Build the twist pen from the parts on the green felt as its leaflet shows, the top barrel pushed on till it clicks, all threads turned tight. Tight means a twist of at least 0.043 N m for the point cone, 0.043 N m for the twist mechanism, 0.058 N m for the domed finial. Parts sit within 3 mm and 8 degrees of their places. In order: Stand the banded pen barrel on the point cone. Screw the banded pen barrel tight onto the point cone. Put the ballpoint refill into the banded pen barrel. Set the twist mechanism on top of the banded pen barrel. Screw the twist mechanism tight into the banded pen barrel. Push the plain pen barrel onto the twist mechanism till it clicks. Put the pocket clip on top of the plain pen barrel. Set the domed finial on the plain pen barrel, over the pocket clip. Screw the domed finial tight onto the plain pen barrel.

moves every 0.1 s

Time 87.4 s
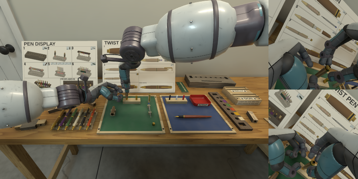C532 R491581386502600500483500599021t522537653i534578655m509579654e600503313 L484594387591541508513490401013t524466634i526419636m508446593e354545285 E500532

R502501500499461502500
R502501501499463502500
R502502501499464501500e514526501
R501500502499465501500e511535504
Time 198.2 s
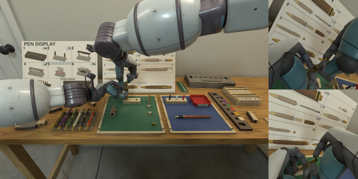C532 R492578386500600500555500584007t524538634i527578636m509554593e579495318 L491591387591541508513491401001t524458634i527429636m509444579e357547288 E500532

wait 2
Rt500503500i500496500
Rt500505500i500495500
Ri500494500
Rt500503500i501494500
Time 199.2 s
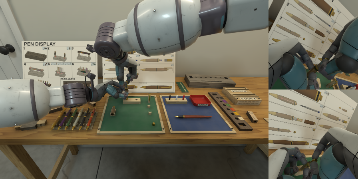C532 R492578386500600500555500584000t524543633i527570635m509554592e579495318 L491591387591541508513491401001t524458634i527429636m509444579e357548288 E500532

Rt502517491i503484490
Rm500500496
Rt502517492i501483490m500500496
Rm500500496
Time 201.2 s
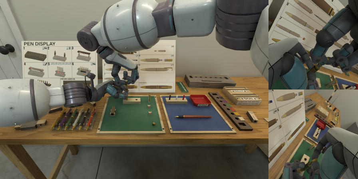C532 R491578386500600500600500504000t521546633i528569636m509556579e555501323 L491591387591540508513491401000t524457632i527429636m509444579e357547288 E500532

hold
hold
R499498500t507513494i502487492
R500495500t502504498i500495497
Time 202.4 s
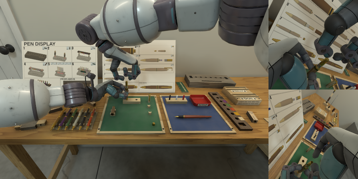C532 R491572385500600501600500504006t522540633i527576635m509556584e555499322 L491591387591541508513491401001t524458633i527429636m509444579e357547288 E500532

Ri499501500m500499506
Rt501500500m500499505
hold
hold
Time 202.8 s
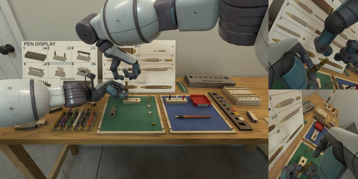C532 R491572385500600501600500504008t524538633i526578635m509554592e555499322 L491591387591541508513491401001t524458633i527429636m509444579e357547288 E500532

Rm500500501
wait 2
R500500500500493500500
R500500500499482500500
R501500501499469500500e522488494
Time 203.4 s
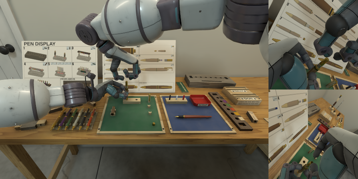C532 R491572386500600500598500519008t524538633i526578635m509555593e557498321 L491591387591540508513491401001t524458633i527429636m509444579e357547288 E500532

R501500501500458500500
R501500500501455500500e541487490
R501499500500460501500
R501499500500473501500
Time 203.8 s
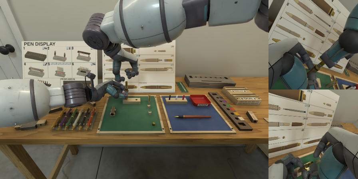C532 R492572386500600499573500569008t524538633i526578635m509555593e570493319 L491591387591541508513491401001t524458633i527429636m509444579e357547288 E500532

R501500500500487501500
hold
R499500500
R499500500500500500500
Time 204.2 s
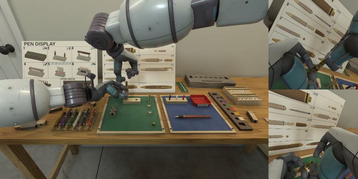C532 R492572386500600500568500573008t524538633i526578635m509555593e575493318 L491591387591541508513491401001t524458633i527429636m509444579e357547288 E500532

hold
R500502500
R500504500e499499500
R500507500e499500500
R499509500
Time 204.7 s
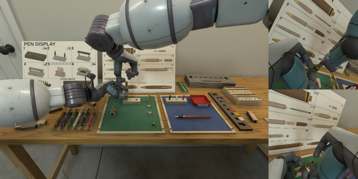C532 R492573386500600500568500573008t524538633i526578635m509555593e574493318 L491591387591541508513491401001t524458633i527429636m509444579e357547288 E500532

R500510500
R500509500
R500508499
R500506499
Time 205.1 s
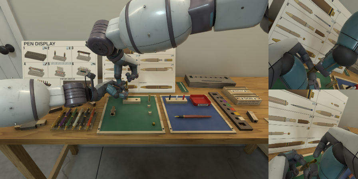C532 R492577386500600500568500573008t524538633i526578635m509555593e574495319 L491591387591541508513491401001t524458633i527429636m509444579e357547288 E500532

R500503500
hold
hold
hold
Rt500503500i501496500
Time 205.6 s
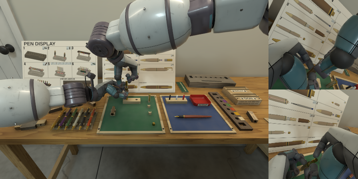C532 R492578386500600500568500573008t524538633i526578635m509555593e574496319 L491591387591541508513491401001t524458633i527429636m509444579e357547288 E500532

R499499501t500505500i501495500
Ri501495500
Rt500503500i500495500
Rt500502500i500495500
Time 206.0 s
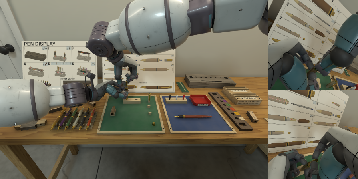C532 R492577386500600500568500573000t524543633i527572636m509555593e574496319 L491591387591541508513491401001t524458633i527429636m509444579e357547288 E500532

Rt500503500i500495500
Rt500499500i500499499
Rt500505497i501494496m500500498
Rt502512493i503488492m500499496
Rt502517491i503484490
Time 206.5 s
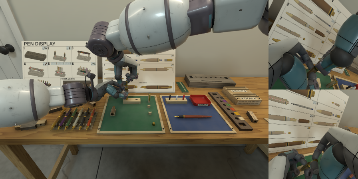C532 R492577386500600500568500573000t524544633i527570635m509555592e574496319 L491591387591541508513491401001t524458634i527429636m509444579e357547288 E500532

Rt502515493i503485492m500500496
Rt501512494i501487493m500500496
Rt502514494i502485492m500500496
Rt502515492i503483490m500500496
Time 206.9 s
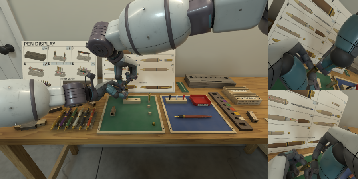C532 R492577386500600500568500573000t525545632i528570635m509554586e573496319 L491591387591541508513491401001t525458634i527429636m509444579e357547288 E500532

Rt502512494i502487493m500500496
Rt502512494m500500496
R500500499500506501500t502514493i502485491m500500496
R499500499500517501500t501513494i501486492m500501497e482501504
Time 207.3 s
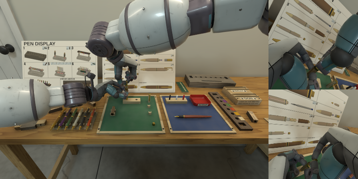C532 R492577386500600500570500572000t524545633i528570635m509554580e573496319 L491591387591541508513491401001t525458634i527429636m509444579e357547288 E500532

R499500499500531500500t502510495i502488494
R497500499500543500500t503512494i503487492m500502499e460510509
R497501499500545500500t503514493i503485491
R498501499499540500500t504516492i503483490e467513507
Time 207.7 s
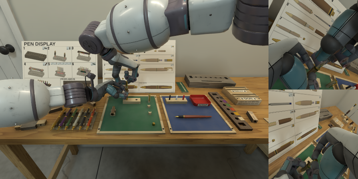C532 R492577386499600501594500535000t523545633i529570636m509556578e561499322 L491591387591540508513491401001t524458633i527429636m509444579e357547288 E500532

R499501499499528500500t504517491i501483489
R499501499499514500500t505517491
Ri503483489
hold
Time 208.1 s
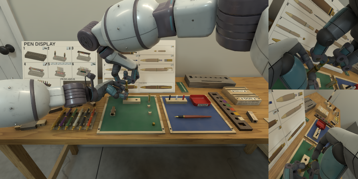C532 R491578386500600501600500504000t521545632i528570636m509556578e555502323 L491591387591540508513491401001t524458633i527429636m509444579e357547288 E500532

hold
Rt505513494i502487492 Lt505484494i505520486
Rt502504498i501495498 Lt504487496i504517488
Rt500499500i499500500 Lt504490497i504515489
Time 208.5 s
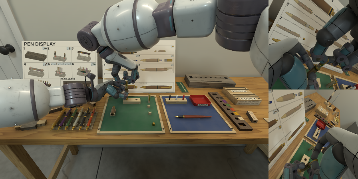C532 R491578386500600500600500504000t522545633i530569636m509556578e555502323 L491591387591540508513491401001t524458634i527429636m509444579e357547288 E500532

Ri498501500 Lt503491497i503514490
Rt500499500i499501500 Lt503491497i503513491
Rt500499500i500501500 Li503512492
Rt500497500i500503500 Lt502491497i502511493
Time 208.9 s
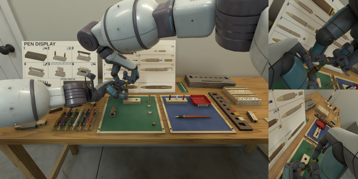C532 R491578386500600500600500504000t521543633i528571636m509556578e555502323 L491591387591541508513491401002t524459634i528430635m509444579e357547288 E500532

Rt501493500i499509499m500499504 Lt502492497
Rt502492500i498510499m500499507 Li502510494
Rt502495501i498506500m500500507 Li502510494
Rm500500508
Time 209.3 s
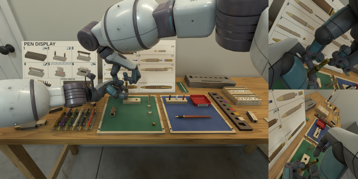C532 R491578386500600500600500504012t523536633i526581635m509555585e555502323 L491591387591541508513491401002t525459634i528429635m509444579e357547288 E500532

Rm500500507 Lt502493497i501508495
Rm500499506 Lt502492497i502509495
hold
R500499500
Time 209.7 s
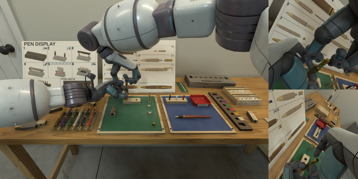C532 R491578386500600500600500504012t523535634i526581635m509554592e555502323 L491591387591541508513491401002t525459634i528429635m509444579e357547288 E500532

R500494500 Lt501493497i501508495
R500488500 Lt501496498i500505497m500500499
R502481500 Li500504498
R507477500500499500500 Lt501495498i501505498
